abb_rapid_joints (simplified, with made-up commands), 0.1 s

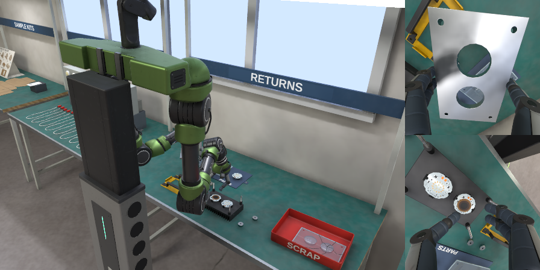R joints -25 -7 113 -24 -96 -116, 391 -91 887, -19 17 -97, -70 67 26, 44, tips 0 -31 145, 12 30 146, -12 30 147. L joints -16 8 102 -32 -85 -129, 544 150 932, 0 -1 -100, 77 64 -1, 121, tips 0 69 146, 12 -69 147, -12 -69 147. Torso joints 698. Base. Camera -677 -916 1862, 68 58 -45, 65 -76 0
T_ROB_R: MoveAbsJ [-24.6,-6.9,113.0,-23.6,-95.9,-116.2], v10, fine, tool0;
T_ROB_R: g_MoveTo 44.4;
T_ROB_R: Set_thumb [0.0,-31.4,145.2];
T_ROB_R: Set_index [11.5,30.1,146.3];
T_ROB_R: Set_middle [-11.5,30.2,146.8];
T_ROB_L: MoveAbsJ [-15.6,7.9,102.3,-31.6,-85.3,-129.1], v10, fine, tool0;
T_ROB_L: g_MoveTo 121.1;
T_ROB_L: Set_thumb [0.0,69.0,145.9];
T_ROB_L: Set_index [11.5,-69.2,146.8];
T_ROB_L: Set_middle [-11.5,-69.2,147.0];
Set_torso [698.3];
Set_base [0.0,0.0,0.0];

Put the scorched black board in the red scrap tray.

T_ROB_R: MoveAbsJ [-24.7,-8.1,109.8,-23.4,-91.3,-114.6], v150, fine, tool0;
T_ROB_R: g_MoveTo 44.7;
T_ROB_R: Set_thumb [0.0,-32.1,144.7];
T_ROB_R: Set_index [11.5,30.2,146.2];
T_ROB_R: Set_middle [-11.5,30.3,147.2];
T_ROB_L: g_MoveTo 106.4;
T_ROB_L: Set_thumb [0.0,45.2,150.0];
T_ROB_L: Set_index [11.5,-47.4,150.7];
T_ROB_L: Set_middle [-11.5,-48.7,150.9];
